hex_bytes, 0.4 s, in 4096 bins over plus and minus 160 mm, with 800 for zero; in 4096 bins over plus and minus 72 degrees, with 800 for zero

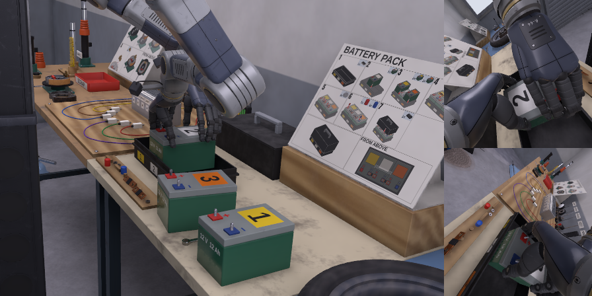R -125 429 1310, 17 98 5, -51 5 86, 95, tips 19 -5 124, 21 105 123, 4 103 125, -13 102 121, -28 104 102. L -52 423 1356, -8 99 -10, -50 5 86, 93, tips 13 5 124, 21 -104 124, 4 -104 125, -13 -104 121, -28 -102 103. Base. Camera 534, 2 32 95, 100 -6 0

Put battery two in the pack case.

81380586E8008008002D48008008008008008008008008008008008008008008007F380386C8008008002DC800800800800800800800800800800800800800800800800800800
